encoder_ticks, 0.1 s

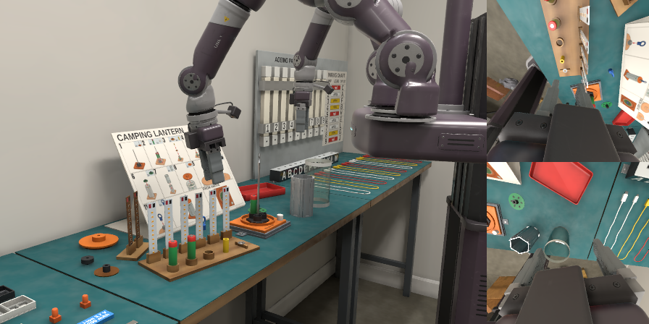R joints 43 19 24 105 0 31 -43, 323 -433 254, 0 0 -100, 0 -100 0, 94. L joints -3 42 16 91 13 40 33, 454 137 189, -16 -14 -98, 66 -75 0, 34. Torso joints 807. Base. Camera 141 1101 407, 24 -95 -18, -97 -25 2
2537,2265,2326,3243,2049,2406,1558,94,2019,2524,2232,3086,2200,2505,2422,34,807,0,0,2048

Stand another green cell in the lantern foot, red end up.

2537,2265,2326,3243,2048,2406,1559,94,2106,2556,2244,3068,2233,2462,2490,34,807,0,0,2048
